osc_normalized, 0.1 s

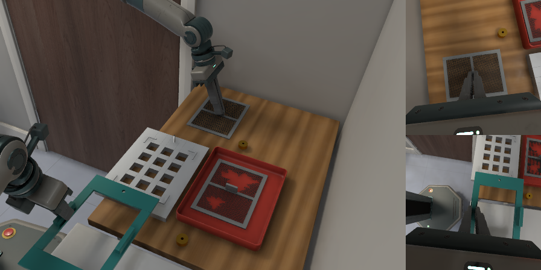R 383 -4 850, 4 35 -94, 99 -13 0, 11. L 590 544 778, 35 -5 -93, -15 -99 0, 5. Base. Camera 761 -406 1515, -17 73 -66, 96 27 6

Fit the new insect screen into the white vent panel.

[0.000, 0.000, 0.000, 0.000, 0.000, 0.000, 1.00, 0.000, 0.000, 0.061, 0.000, 0.000, 0.000, 1.00, 0.000, 0.000, 0.000]
